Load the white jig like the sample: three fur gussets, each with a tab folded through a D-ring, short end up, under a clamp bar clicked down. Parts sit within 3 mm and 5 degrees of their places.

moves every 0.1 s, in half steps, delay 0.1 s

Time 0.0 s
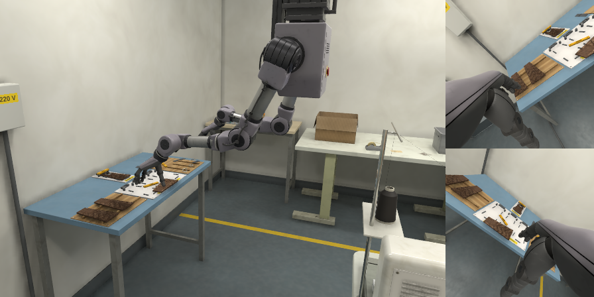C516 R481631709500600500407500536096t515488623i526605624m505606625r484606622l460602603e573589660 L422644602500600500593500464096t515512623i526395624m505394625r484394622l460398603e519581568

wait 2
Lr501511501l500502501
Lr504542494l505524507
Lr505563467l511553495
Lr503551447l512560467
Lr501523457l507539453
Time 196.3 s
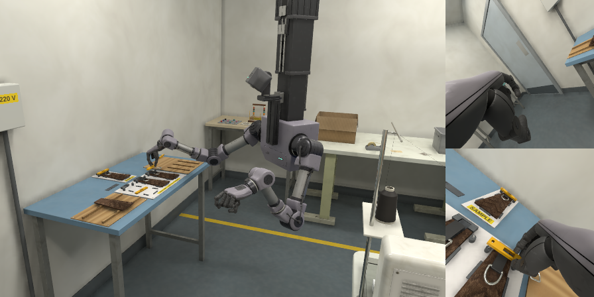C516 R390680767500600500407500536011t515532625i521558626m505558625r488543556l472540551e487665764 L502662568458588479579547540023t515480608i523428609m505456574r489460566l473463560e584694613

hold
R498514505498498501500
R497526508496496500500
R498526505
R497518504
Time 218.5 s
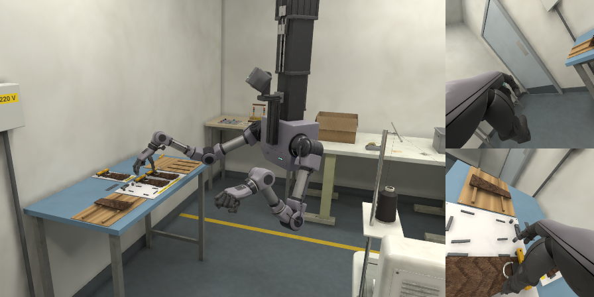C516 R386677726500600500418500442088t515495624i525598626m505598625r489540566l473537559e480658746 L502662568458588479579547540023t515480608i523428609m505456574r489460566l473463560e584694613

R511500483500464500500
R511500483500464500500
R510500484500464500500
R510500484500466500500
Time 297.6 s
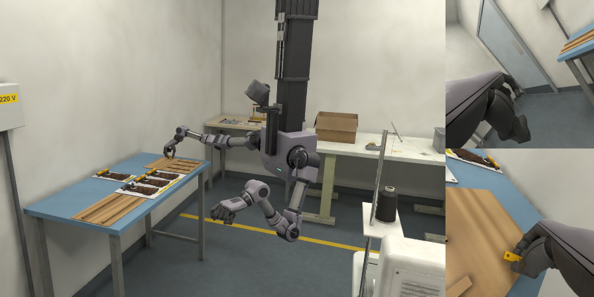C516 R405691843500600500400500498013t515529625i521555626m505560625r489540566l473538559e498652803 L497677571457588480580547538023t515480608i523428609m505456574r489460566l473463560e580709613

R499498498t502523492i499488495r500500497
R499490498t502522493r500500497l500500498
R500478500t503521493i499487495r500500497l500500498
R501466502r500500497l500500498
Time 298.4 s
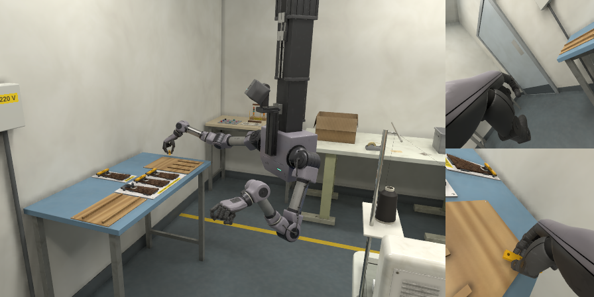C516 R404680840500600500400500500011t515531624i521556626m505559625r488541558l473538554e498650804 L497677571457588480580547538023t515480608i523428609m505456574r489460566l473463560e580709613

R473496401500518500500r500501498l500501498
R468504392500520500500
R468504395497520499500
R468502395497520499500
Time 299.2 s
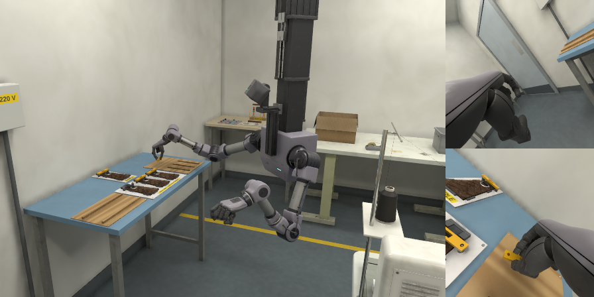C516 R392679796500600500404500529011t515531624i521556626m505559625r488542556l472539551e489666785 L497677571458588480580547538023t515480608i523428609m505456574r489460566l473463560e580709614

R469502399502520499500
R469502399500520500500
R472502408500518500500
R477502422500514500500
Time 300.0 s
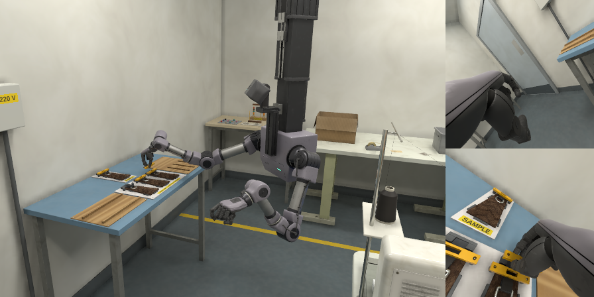C516 R382680762500600500413500550011t515531624i521556626m505559625r488542556l472539551e477665748 L497677570457588480580547538023t515480608i523428609m505456574r489460566l473463560e580709614

hold
hold
B501501501
B507505507
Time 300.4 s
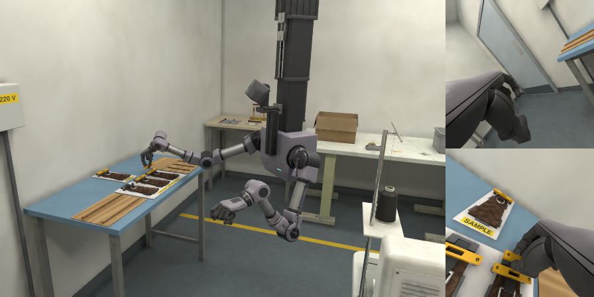C516 R381680761500600500414500550011t515531624i521556626m505559625r488542556l472539551e477665747 L497677571457588480580547538023t515480608i523428609m505456574r489460566l473463560e580709614

B517514520
B528524533
B537532543
B539533544
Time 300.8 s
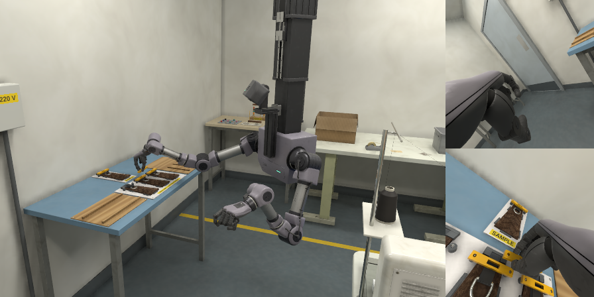C516 R373680737500600500410500544011t515531624i521556626m505559625r488542556l472539551e471665733 L502677555459588477577547543023t515480608i523428609m505456574r489460566l473463560e581709605

B533529538
B522520526
B510508512
hold
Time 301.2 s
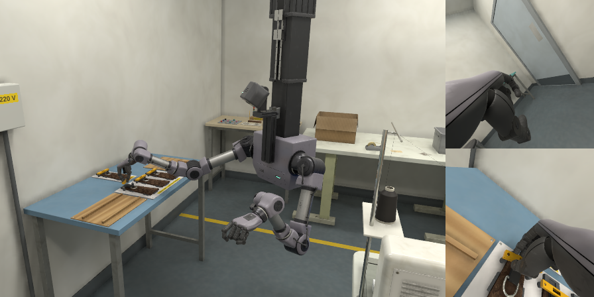C516 R363680697500600500406500535011t515531624i521556626m505559625r488542556l472539551e460665701 L510676529461588473572547551023t515480608i523428609m505456574r489460566l473463560e585709587

Ri499486494r500501500l500501499
hold
hold
hold
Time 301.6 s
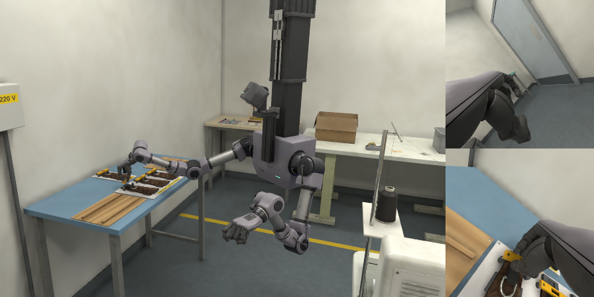C516 R363680699500600500406500535011t515531625i521556626m505559625r488543556l472540550e460665701 L510677531461588473572547551023t515480608i523428609m505456574r489460566l473463560e585709587

hold
hold
hold
hold
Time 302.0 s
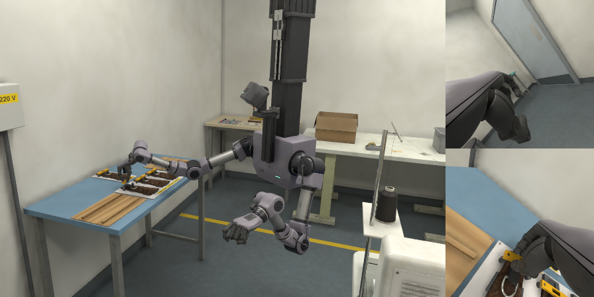C516 R363680699500600500406500535011t515531625i521556626m505559625r488543556l472540550e460665701 L510677531461588473572547551023t515480608i523428609m505456574r489460566l473463560e585709587

R500504500500504500500
R499508503500510500500
R500510504498512501500
R501508502498512501500
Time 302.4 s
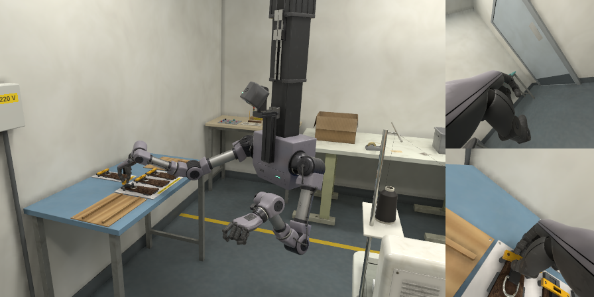C516 R363681699500600500408500539011t515531625i521556626m505559625r488543556l472540550e460665700 L510677531461588473572547551023t515480608i523428609m505456574r489460566l473463560e585709587

R502508504499512498500
R499510503499512498500
R499510503500512500500
R500510504500510500500
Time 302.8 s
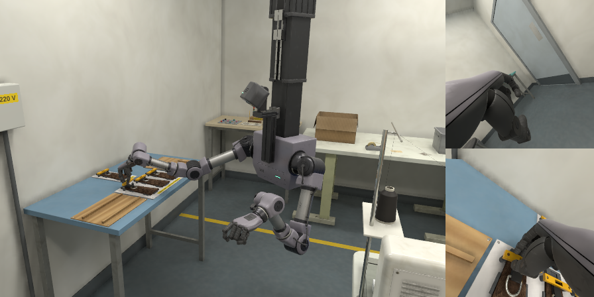C516 R363683700500600499412501547011t515531625i521556626m505559625r488543556l472540550e460665699 L510677531461588473572547551023t515480608i523428609m505456574r489460566l473463560e585709587

R502510504500506500500
R502510504
R498508501
R496504500
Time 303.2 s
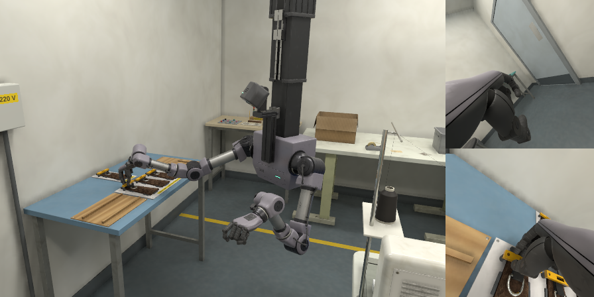C516 R363685700500600499414501551011t515531625i521556626m505559625r488543556l472540550e460666699 L510677531461588473572547551023t515480608i523428609m505456574r489460566l473463560e585709587

hold
R499500498
R501500497
R503502496
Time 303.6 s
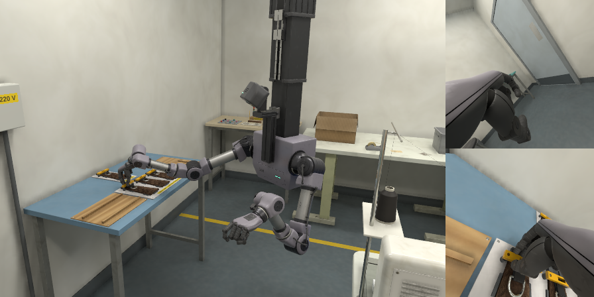C516 R363686700500600499414500551011t515531625i521556626m505559625r488543556l472540550e460665699 L510677531461588473572547551023t515480608i523428609m505456574r489460566l473463560e585709587

hold
R503502501
hold
hold
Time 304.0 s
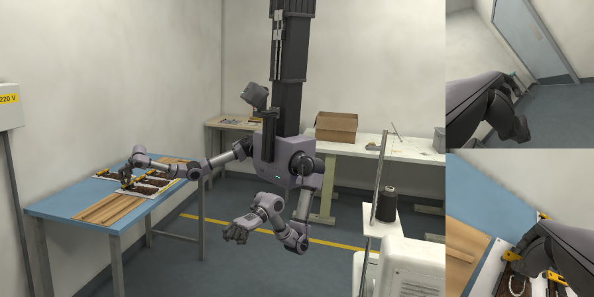C516 R363686700500600499414500551011t515531625i521556626m505559625r488543556l472540550e461666699 L510677531461588473572547551023t515480608i523428609m505456574r489460566l473463560e585709587

R501502502m500493498
R499502503
hold
R500502500
R499502498
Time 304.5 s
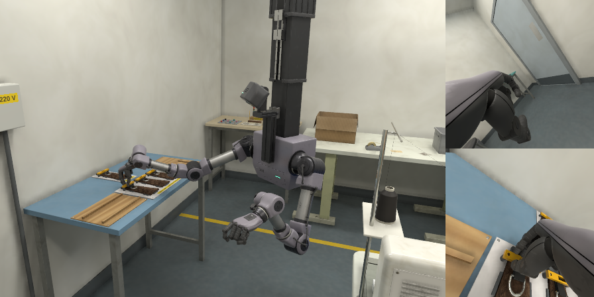C516 R363686700500600499414501551011t515531625i521556626m505559626r488543556l472540550e461666699 L510677531461588473572547551023t515480608i523428609m505456574r489460566l473463560e585709587

R499504498
hold
hold
hold
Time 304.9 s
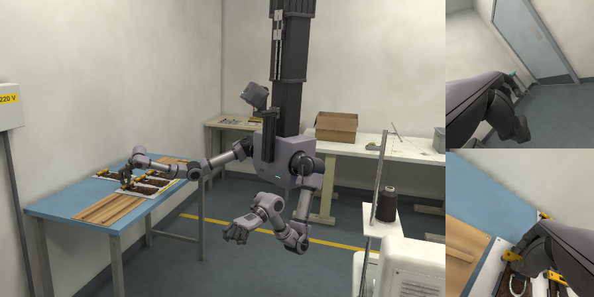C516 R363687700500600499414500551011t515531625i521556626m505559626r488543556l472540550e461666699 L510677531461588473572547551023t515480608i523428609m505456574r489460566l473463560e585709587

Rt505534485i498479491m500487493l500500501
R502502499t508548471i498471484m500479487
R502508499t508550469i498470483m500477486
R502512499t509550468i497468482
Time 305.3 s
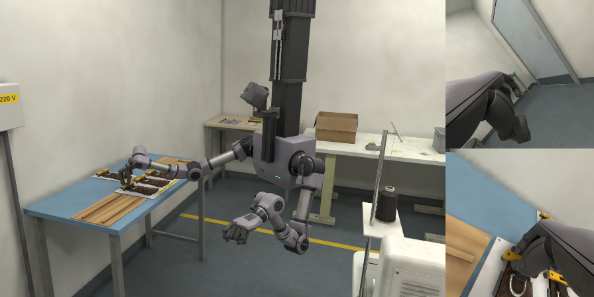C516 R363687700500600499414500551010t514532624i521556626m505559625r488543556l472540551e461666699 L510677531461588473572547551023t515480608i523428609m505456574r489460566l473463560e585709587

R504516498
R505522497
R505528497499500498500
R507534496
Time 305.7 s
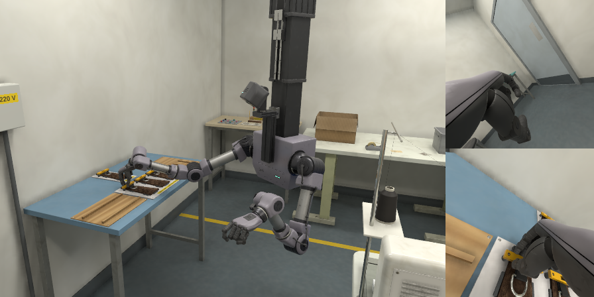C516 R363688700499600499414499551009t514532624i521555626m505558624r488543556l472540551e461668699 L510677531461588473572547551023t515480608i523428609m505456574r489460566l473463560e585709587

R509538495i498471484m500477486
R511542494
R511542494
hold
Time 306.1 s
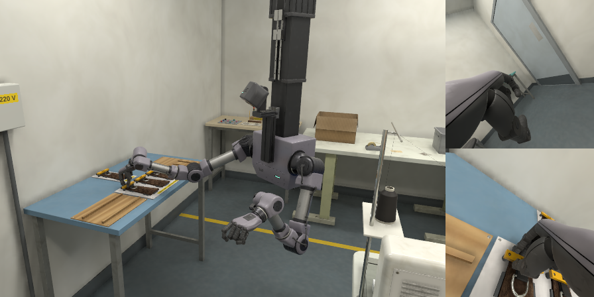C516 R363689700498600499414499551009t512532624i521555625m505557623r488543556l472540551e462669700 L509677531461588473572547551023t515480608i523428609m505456574r489460566l473463560e585709587

hold
R509530495
R507522496
R507514496
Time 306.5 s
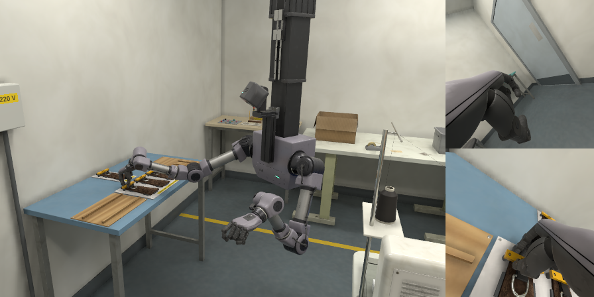C516 R363689700499600499414499551009t512532624i521554625m505557623r488543556l472540551e462669700 L509677531461588473572547551023t515480608i523428609m505456574r489460566l473463560e585709587

R505506497
R504498498
R502494499
R502492499
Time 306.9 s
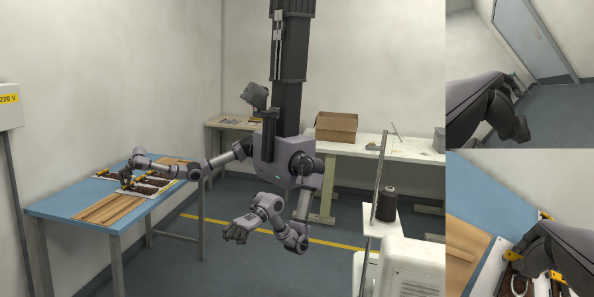C516 R363688700500600499414500551009t512532624i521555626m505558624r488543556l472540551e461667699 L510677531461588473572547551023t515480608i523428609m505456574r489460566l473463560e585709587

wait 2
Rt507541480i498477489m500482490
Rt502515495i499492497m500493497
Rt500499500i500501500m500500501
Rm500501500
R500496500
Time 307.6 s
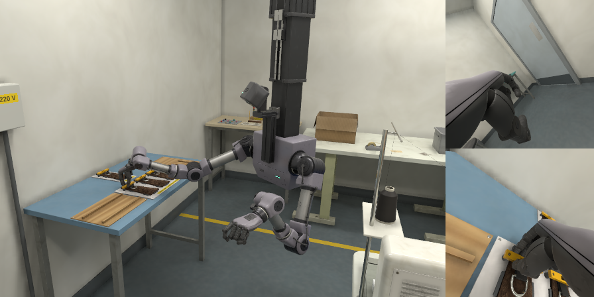C516 R363688700500600499414500551012t512531624i521557626m505560625r488543556l472540551e461667699 L510677531461588473572547551023t515480608i523428609m505456574r489460566l473463560e585709587

Rt500499500i500500499
Rt500497499i500502499m500501499
Rt501495499i501508499m500506499r500499503l500499502
Rt502494500i501512499m500512500r500498506l500499504
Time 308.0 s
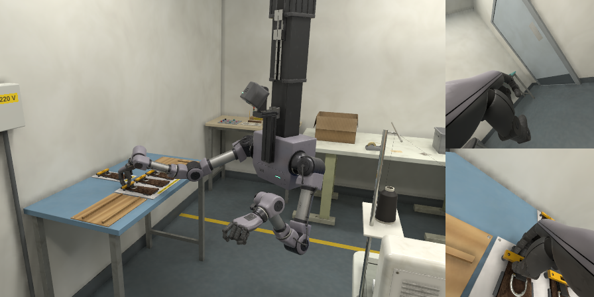C516 R363687700500600499414501551016t512529624i521559626m505561625r488543556l472540551e461666699 L510677531461588473572547551023t515480608i523428609m505456574r489460566l473463560e585709587

Rt502496501i501509500m500509501r500497507l500499504
R500498500t502499501i500504500m500504501r500499505l500499504
R500490500m500499500r500499504l500499504
R500480500t501501500m500497500l500499503
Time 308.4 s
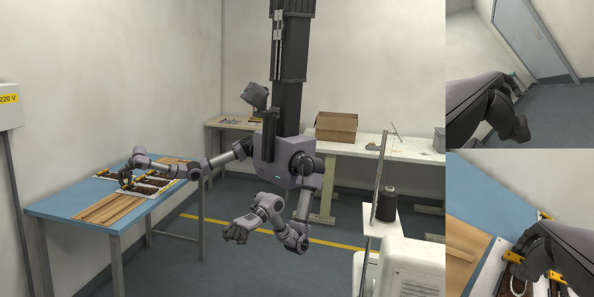C516 R363687700500600499414501551031t514524624i522569625m505571625r489540562l473539555e461666699 L510677531461588473572547551023t515480608i523428609m505456574r489460566l473463560e585709587

R500468500r500500502l500499502
R500458500
R500462500
R500472500
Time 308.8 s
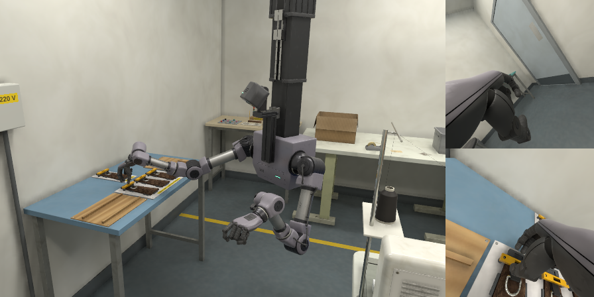C516 R363681700500600499414501551029t515525624i522569625m505568625r489540566l473538559e460663698 L510677531461588473572547551023t515480608i523428609m505456574r489460566l473463560e585709587

R500486500
hold
R500500500
hold
R502498499t500498500i500502500m500503500
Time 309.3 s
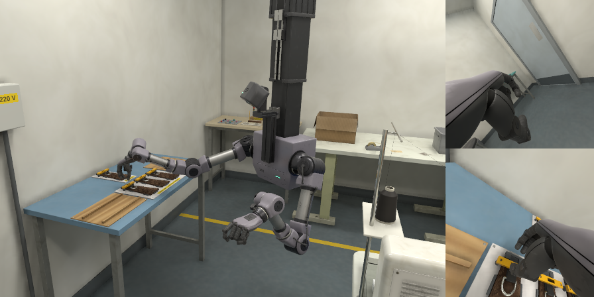C516 R363677700500600499414501551029t515525624i522569625m505568625r489540566l473538559e459661698 L510677531461588473572547551023t515480608i523428609m505456574r489460566l473463560e585709587

R517492493503500505500t500494500i501505500m500506500
R536486486506500511500t500491500i501509500m500509500
R556480477508500516500t500489500i501510500m500510500
R573472471513502520500t500489500i501511500m500511500
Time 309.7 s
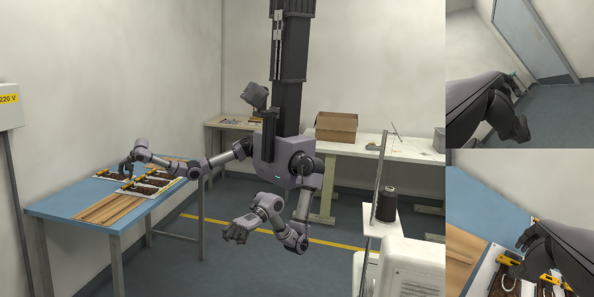C516 R367675699496600501414496551039t515520624i523574625m505574625r489540566l473538559e461666698 L510677531461588473572547551023t515480608i523428609m505456574r489460566l473463560e585709587

R584468467515502524500t500489500i501511500m500511500
R591464463516500526500t500489500i501511500m500511500
R591464463516500526500t500489500i501511500m500511500
R588466465515500524500t500488500i501511500m500511500
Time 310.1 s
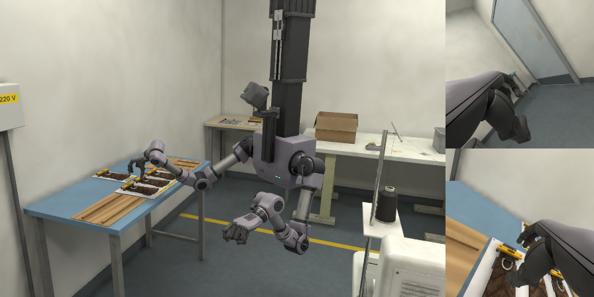C516 R384668692478597511417475550067t515506625i524588625m505588625r489540566l473538559e471682695 L510677531462588473572547551023t515480608i523428609m505456574r489460566l473463560e585709587

R573472471512500519500t500488499i501509500m500511500
R558478477510502515500t500489498i501509499m500511500
R541484483508502511500i501507499m500508500
R528488488505500506500
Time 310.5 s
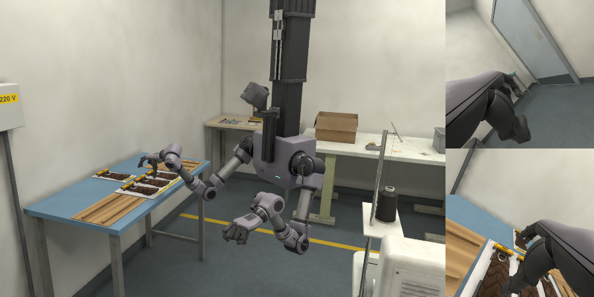C516 R400661686463590520423457547095t515492624i525601625m505602625r489540566l473538559e482691686 L510677531462588473572547551023t515480608i523428609m505456574r489460566l473463560e585709587

R513494495504500503500
hold
R500500500
hold
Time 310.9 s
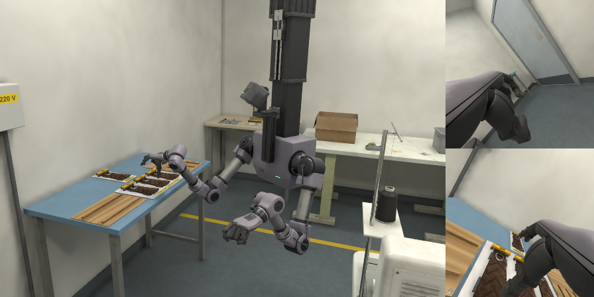C516 R403659685460589523424454546096t515488623i526606624m505606625r489540566l473538559e485693683 L510677531462588473572547551023t515480608i523428609m505456574r489460566l473463560e585709587

hold
hold
hold
hold
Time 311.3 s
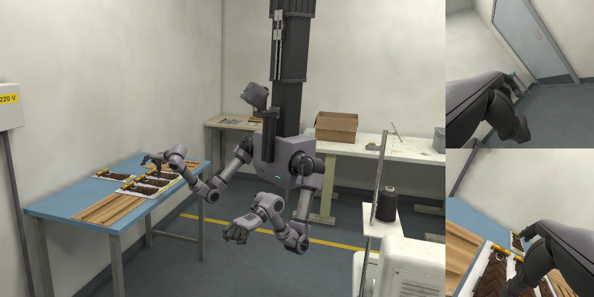C516 R403659685460589523424454546096t515488623i526606624m505606625r489540566l473538559e485693683 L510677531461588473572547551023t515480608i523428609m505456574r489460566l473463560e585709587

hold
hold
hold
hold
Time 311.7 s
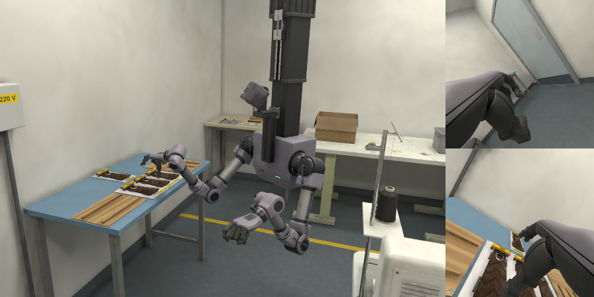C516 R403659685460589523424454546096t515488623i526606624m505606625r489540566l473538559e485693683 L510677531461588473572547551023t515480608i523428609m505456574r489460566l473463560e585709587

done
